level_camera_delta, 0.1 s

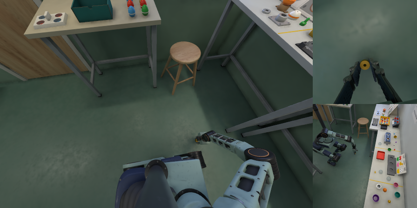R 396 1077 127, 0 100 1, 6 1 -100, 29. Base. Head 85 64. Camera 1130, 0 90 43, 100 0 0

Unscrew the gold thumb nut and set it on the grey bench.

R500450500500500500490 B500500500
